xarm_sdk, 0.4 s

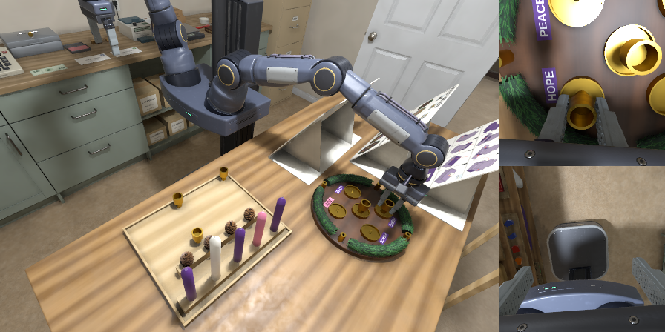R 372 -58 336, 0 0 -100, 0 -100 0, 110. L -3 826 54, 0 0 -100, -9 -100 0, 28. Base. Camera 667 812 643, -55 -46 -69, -70 71 9
right.set_servo_cartesian([372.5, -57.7, 336.3, 179.9, 0.1, 0.0])
right.set_gripper_position(850)
left.set_servo_cartesian([-3.1, 826.2, 53.9, 179.9, 0.0, -5.3])
left.set_gripper_position(218)
base.move(0.0, 0.0, 0.0)

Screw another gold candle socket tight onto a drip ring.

right.set_servo_cartesian([372.2, -57.6, 336.4, 180.0, 0.1, 0.0])
left.set_servo_cartesian([-4.8, 826.2, 54.7, 180.3, -0.3, -34.5])
left.set_gripper_position(172)
base.move(-0.1, 0.1, 0.0)
